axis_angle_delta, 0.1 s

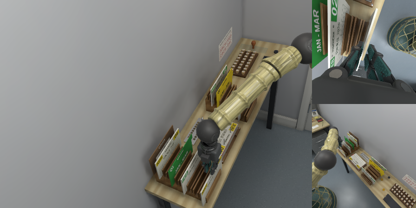R 715 114 168, 0 1 -100, -100 1 0, 15. Base. Camera 367 791 1317, 46 -55 -70, -85 -49 -17

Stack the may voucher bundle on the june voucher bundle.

position: 0.0 0.1 -0.9
base: 0.0 0.0 0.0
